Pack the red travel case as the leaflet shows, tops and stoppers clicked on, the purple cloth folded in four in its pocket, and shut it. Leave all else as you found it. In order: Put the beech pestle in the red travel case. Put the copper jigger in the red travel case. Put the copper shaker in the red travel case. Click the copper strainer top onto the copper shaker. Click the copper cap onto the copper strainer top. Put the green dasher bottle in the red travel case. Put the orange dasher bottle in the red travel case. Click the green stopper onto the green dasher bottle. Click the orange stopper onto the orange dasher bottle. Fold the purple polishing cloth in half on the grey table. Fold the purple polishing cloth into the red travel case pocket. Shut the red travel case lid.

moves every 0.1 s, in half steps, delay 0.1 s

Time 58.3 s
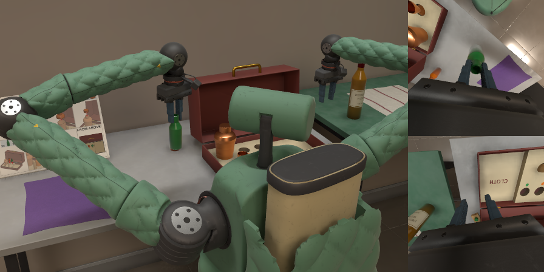C526 R621677694500600500416500446040e703621597 L480662615500600499429499429023e377628547

L593492559503500500500e573476596
L594498563e578480596
L594498563e581482591
L594496563e583486587
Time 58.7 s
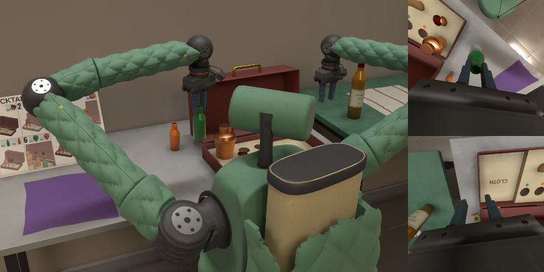C526 R621677694500600500416500446040e703620597 L500660628499600500429499429023e392621566

L593498562e586490584
L593500565e589494581
L588504566e588498577
L585514569e588506574
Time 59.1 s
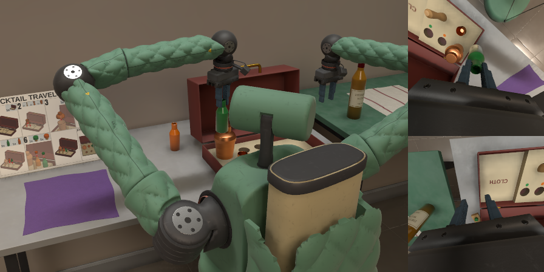C526 R621677694500600500416500446040e703620597 L520660642499600500429499429023e409618582

L578524570e585514571
L574538574e582524571
L567548575e580532568
L557558573e572538562
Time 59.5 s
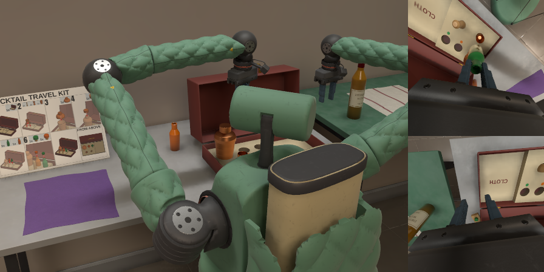C526 R621677694500600500416500446040e703620597 L537665657499600500429499429023e426619596

L553566574e570546561
L547568573e568548558
L545570575e566552553
L544572570e569552551
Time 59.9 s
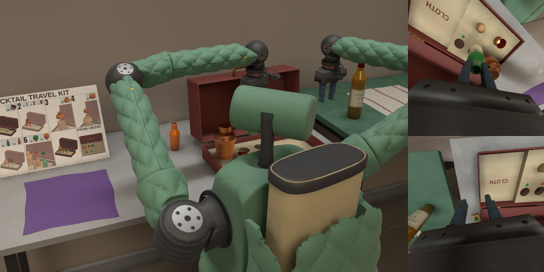C526 R621677694500600500416500446040e703620597 L549679673500600500429499429023e440626607

L539572564
L527570545
L513560523
L503534506
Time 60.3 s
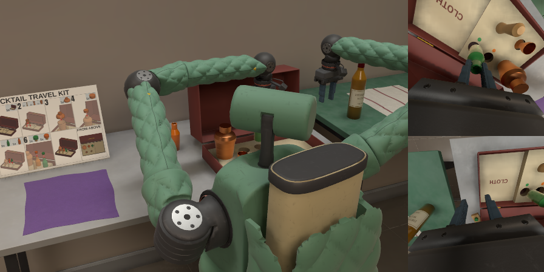C526 R621677694500600500416500446040e703620596 L557694686499600500429499429023e451636616

hold
hold
hold
hold
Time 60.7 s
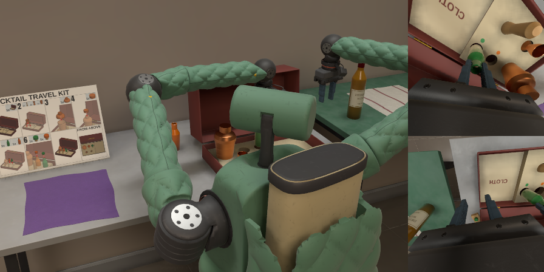C526 R621677694500600500416500446040e703620596 L558699687500600500429500429023e452638617

L497502497
L497506497
L499508496
L500508497
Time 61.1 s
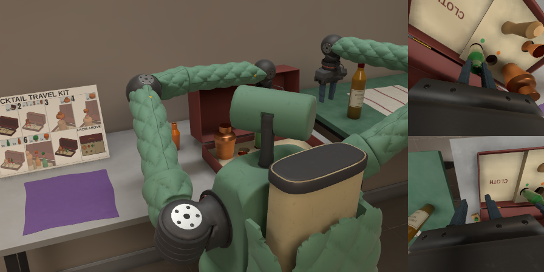C526 R621677694500600500416500446040e703620596 L558700687500600500429500429023e452639617

L500508497
L500508497
L500508497
L500508497
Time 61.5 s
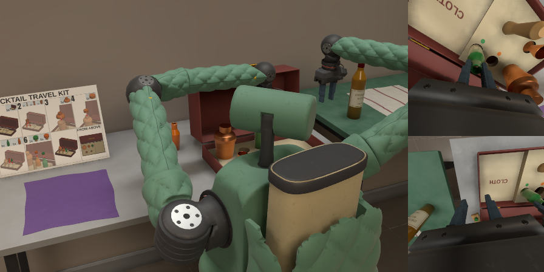C526 R621677694500600500416500446040e703620596 L558702687500600500429500429023e452640617

L499508499
L497508497
L497508497
L500506497
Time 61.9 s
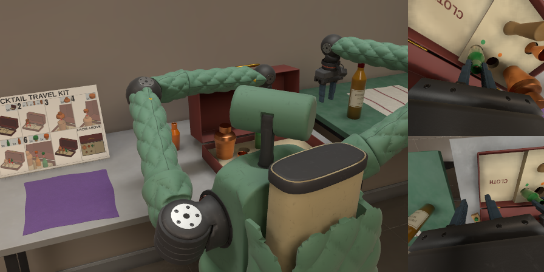C526 R621677694500600500416500446040e703620596 L558705687500600500429500429023e451641618

L500506497
L500508497
L499508499
L499506499
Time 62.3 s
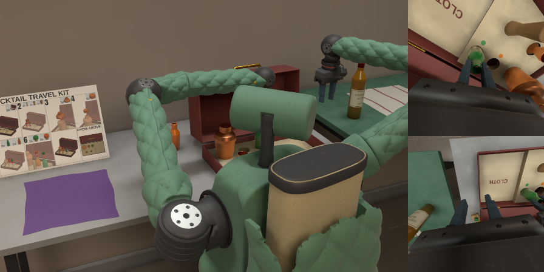C526 R621677694500600500416500446040e703620596 L558707687500600500429500429023e451642618

L497504497
L500496497
hold
hold
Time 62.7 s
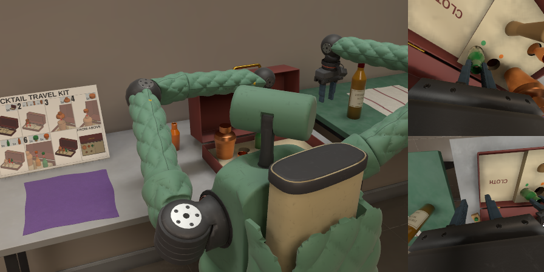C526 R621677694500600500416500446040e703620597 L558707687500600500429500429023e451643618

L497496497
hold
hold
L500496497500500500517
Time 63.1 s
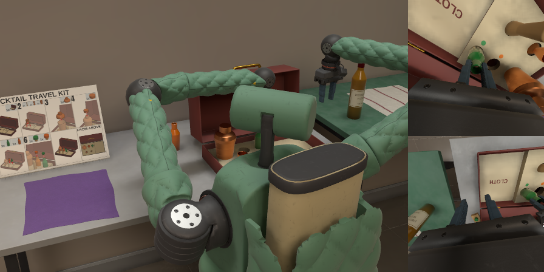C526 R621677694500600500416500446040e703620596 L558707687500600500429500429023e451643618

hold
hold
hold
L497492497
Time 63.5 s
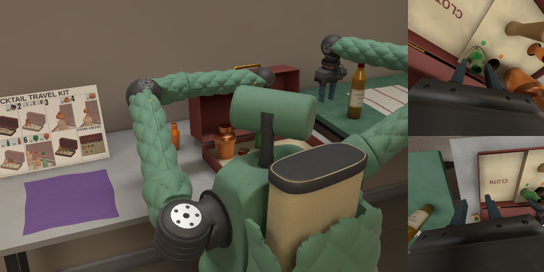C526 R621677694500600500416500446040e703620596 L558707687500600500429500429040e451643618

L497466497
L493438490
L473426467500502500500
L449432443500504500500
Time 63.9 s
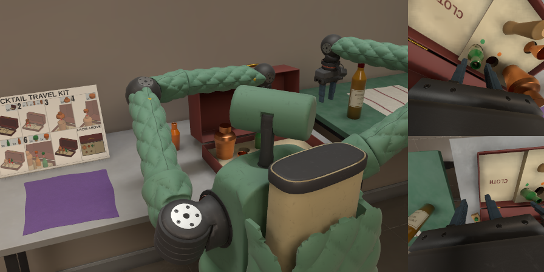C526 R621677694500600500416500446040e703620596 L557701686500600500429500429040e451640617

L433436428500506500500
L429444424500506500500e429474459
L425450428499506501500e427476455
L420454435499506501516e427484455
